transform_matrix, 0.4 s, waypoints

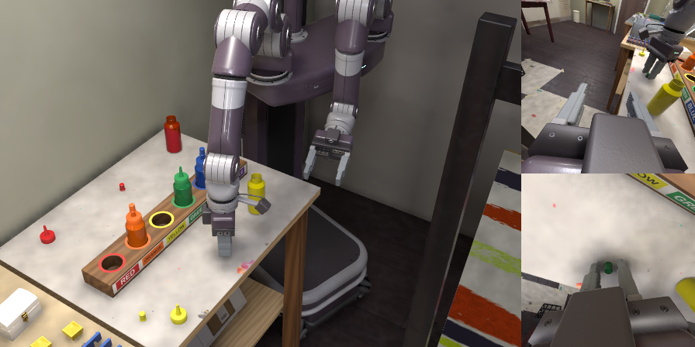R 327 -532 20, -1 0 -100, -80 61 0, 31. L 347 -253 95, 52 -82 -26, -84 -54 0, 68. Base. Camera 1146 -1083 997, -61 49 -62, 63 78 0
right matrix: -0.606 -0.796 -0.007 0.327 -0.796 0.606 -0.003 -0.532 0.007 0.004 -1.000 0.020; gripper: 0.031
left matrix: 0.144 -0.844 0.517 0.347 -0.219 -0.536 -0.815 -0.253 0.965 0.004 -0.262 0.095; gripper: 0.068
base: 0.000 0.000 0.000

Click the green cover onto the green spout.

right matrix: -0.606 -0.796 -0.008 0.327 -0.796 0.606 -0.002 -0.532 0.007 0.005 -1.000 0.015; gripper: 0.000
left matrix: 0.143 -0.844 0.517 0.347 -0.219 -0.536 -0.815 -0.253 0.965 0.004 -0.262 0.096
